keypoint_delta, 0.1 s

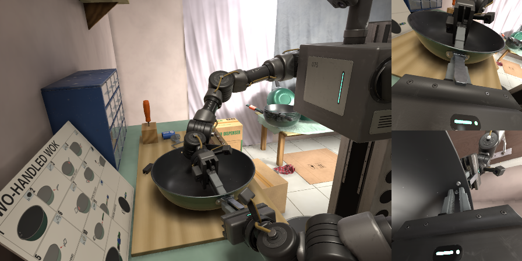R 51 400 534, 35 31 -88, 2 -95 -33, 13. L 64 409 503, -35 24 90, 93 0 36, 7. Base. Camera 475, -2 36 93, 100 5 0

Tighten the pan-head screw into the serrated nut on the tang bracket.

R501500499500500501499500501 L500500500494500499506500503 B500500500
